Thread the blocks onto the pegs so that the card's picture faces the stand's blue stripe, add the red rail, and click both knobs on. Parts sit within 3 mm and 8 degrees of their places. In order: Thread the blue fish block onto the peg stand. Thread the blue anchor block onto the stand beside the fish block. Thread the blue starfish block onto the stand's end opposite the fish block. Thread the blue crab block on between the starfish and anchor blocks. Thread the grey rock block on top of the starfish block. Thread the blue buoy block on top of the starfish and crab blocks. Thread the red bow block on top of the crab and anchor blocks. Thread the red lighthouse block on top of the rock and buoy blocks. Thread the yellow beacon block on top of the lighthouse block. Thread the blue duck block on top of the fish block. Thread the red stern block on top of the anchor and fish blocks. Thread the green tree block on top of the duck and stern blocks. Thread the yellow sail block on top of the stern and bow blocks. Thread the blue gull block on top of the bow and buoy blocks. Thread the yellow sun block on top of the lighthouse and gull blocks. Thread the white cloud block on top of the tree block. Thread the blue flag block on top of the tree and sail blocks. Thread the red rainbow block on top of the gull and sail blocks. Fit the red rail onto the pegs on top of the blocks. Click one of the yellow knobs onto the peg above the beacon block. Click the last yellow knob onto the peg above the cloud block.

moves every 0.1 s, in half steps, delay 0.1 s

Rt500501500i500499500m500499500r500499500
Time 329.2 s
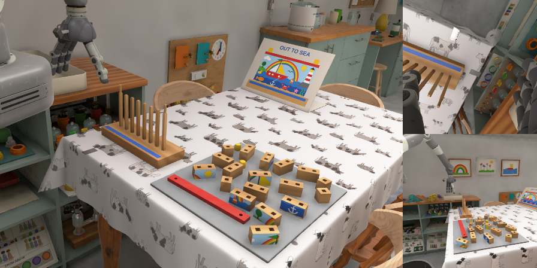C526 R409592538500600500408500538152t500408676i530590678m500590678r470590678e413458463

R500498500t500509500i500491500m500491500r500491500
R500494500t500512500i500488500m500488500r500488500
R500492500t500511499i500489499m500489499r500489499
Rt500508499i500490499m500490499r500490499
Rt500507500i500489500m500489500r500489500
Rt500506500i500488500m500488500r500488500
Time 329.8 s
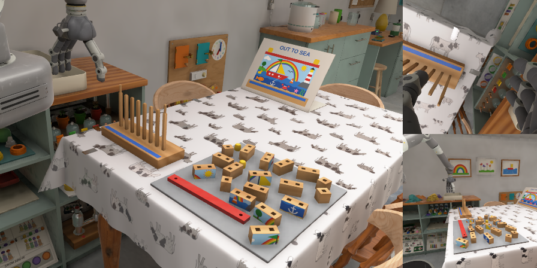C526 R409591538500600500408500538131t500421676i530575678m500575678r470575678e413458462

Rt500507500i500488500m500488500r500488500
Rt500507499i500488500m500488500r500488500
Rt500508499i500488500m500488500r500488500
Rt500509499i500488500m500488500r500488500
Rt500510500i500488500m500488500r500488500 B504500496
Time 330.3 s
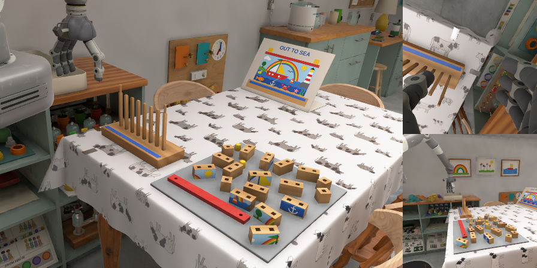C526 R409591538500600500408500538102t500431676i530557678m500557678r470557678e413458462

Rt500511500i500488500m500488500r500488500 B514500484
Rt500511500i500488500m500488500r500488500 B528499467
R507504505t500511500i500488500m500488500r500488500 B541498451
R510504503t500510500i500489500m500489500r500489500 B550497442
Rt500512500i500495500m500495500r500495500 B555497438
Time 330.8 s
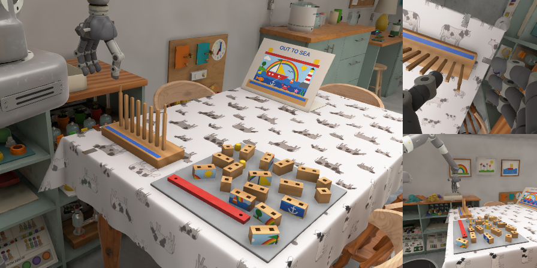C526 R430591547501600500412500547070t500445676i530539678m500539678r470539678e427458472

Rt500512500i500496500m500496500r500496500 B555497438
Rt500512500 B550497442
Rt500507500i500499500m500499500r500499500 B541498452
Rt500506499i500496499m500496499r500496499 B529499468
Rt500503500i500499500m500499500r500499500 B514499484
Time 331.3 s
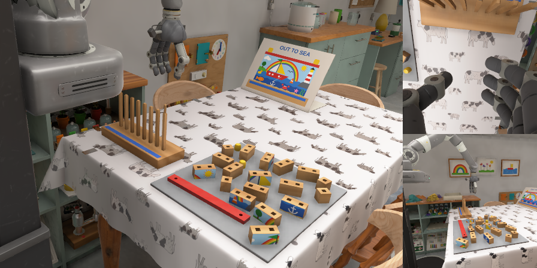C526 R483591562500600500424500566048t500461676i530532678m500532678r470532678e463458489

R490496499t500504500i500498500m500498500r500498500
R492496499t500512497i500495499m500495499r500495499
Rt500503500i500501500m500501500r500501500
hold
hold
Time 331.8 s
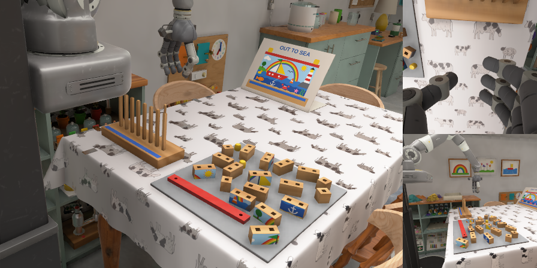C526 R489591563500600500426500568035t500469674i530528677m500528677r470528677e467458491

Rt500498501
hold
hold
R520508501500510500500 B500500500
R540514500500524500500
